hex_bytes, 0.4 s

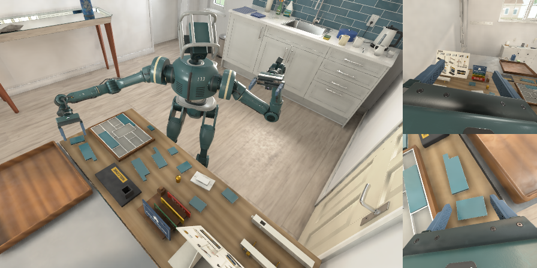R -634 900 826, 36 74 -57, -85 0 -53, 89. L 324 481 795, -52 7 -85, -83 18 52, 110. Base. Camera 936, 7 70 71, 100 -9 0

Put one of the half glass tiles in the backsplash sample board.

7887DA87C7EA7FF819303800800800800800800000800800800
